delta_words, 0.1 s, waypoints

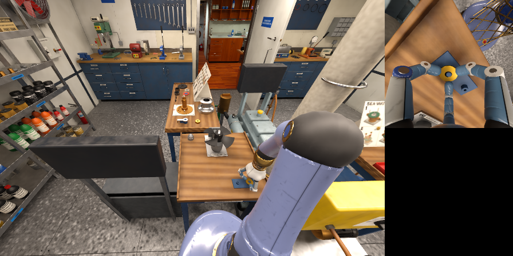R 297 667 338, 0 100 0, -92 -1 -39, 31, tips 0 -25 132, 20 11 133, -20 11 133. Base. Camera 682, 0 66 76, 100 0 0

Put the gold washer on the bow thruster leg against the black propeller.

R up 1 tipaway 0 close 15t500503498i494497497m506496497 B500500500
